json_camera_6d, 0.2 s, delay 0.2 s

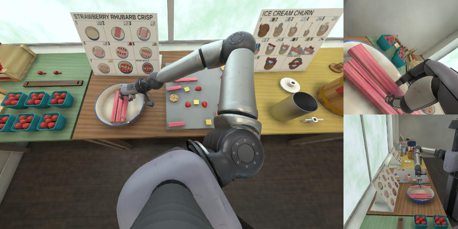R -229 -76 571, -43 36 83, -90 -14 -41, 11, tips 13 22 105, 13 53 105, 6 38 53, -8 36 48. Base. Head -26 67. Camera 580, 0 -39 -92
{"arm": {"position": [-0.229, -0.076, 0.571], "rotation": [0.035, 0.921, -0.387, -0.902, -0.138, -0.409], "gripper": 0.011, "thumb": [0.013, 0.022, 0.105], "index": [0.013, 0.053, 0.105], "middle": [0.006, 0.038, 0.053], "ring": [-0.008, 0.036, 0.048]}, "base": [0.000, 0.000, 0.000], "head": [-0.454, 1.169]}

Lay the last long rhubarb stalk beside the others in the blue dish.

{"arm": {"position": [-0.228, -0.062, 0.605], "rotation": [0.047, 0.921, -0.386, -0.893, -0.135, -0.430], "gripper": 0.000, "thumb": [0.014, 0.034, 0.101], "index": [0.015, 0.041, 0.102], "middle": [0.006, 0.038, 0.053], "ring": [-0.008, 0.035, 0.048]}, "base": [0.000, 0.000, 0.000], "head": [-0.454, 1.167]}
